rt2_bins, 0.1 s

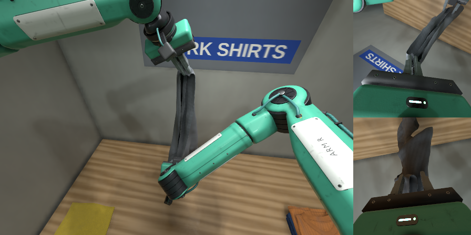R 522 15 1160, 75 -5 -66, 7 100 0, 45. L 571 1 1561, 39 -42 -82, 7 90 -43, 4. Base. Head 3 40. Camera 142 5 1744, 76 4 -65, 5 -100 0

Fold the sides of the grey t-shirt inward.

0 128 128 128 127 128 128 174 128 128 128 128 128 128 255 128 128 128 128 128
